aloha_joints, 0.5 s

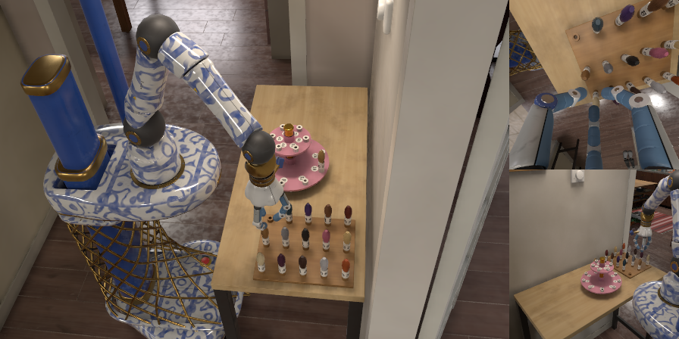R joints 18 17 -13 115 6 49 14, 411 -187 976, 1 1 -100, 68 -73 0, 26, tips 0 -21 146, 18 11 146, -19 11 146. Torso joints 540. Base. Camera 601 -1028 2070, -16 67 -73, 99 15 -9
[0.307, 0.291, -0.218, 2.005, 0.098, 0.853, 0.244, 0.19, 0.000, -0.021, 0.146, 0.018, 0.011, 0.146, -0.019, 0.011, 0.146, 0.540, 0.000, 0.000, 0.000]

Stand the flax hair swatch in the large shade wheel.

[0.469, 0.409, -0.216, 1.950, 0.124, 0.792, -0.084, 0.19, 0.000, -0.020, 0.146, 0.017, 0.010, 0.146, -0.018, 0.010, 0.146, 0.540, 0.000, 0.000, 0.000]
